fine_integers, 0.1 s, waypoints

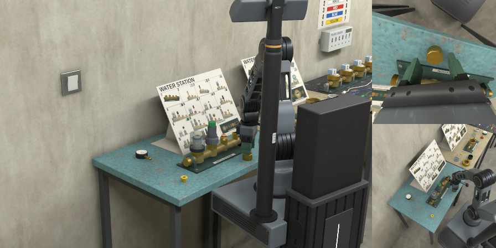R 343 -110 50, 0 0 -100, -61 79 0, 58. Camera -1162 1212 885, 78 -53 -35, -56 -83 0
34267,-10961,4957,-10045,29718,-19,5756

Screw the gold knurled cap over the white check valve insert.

34141,-10873,3752,-10246,29640,-48,5756
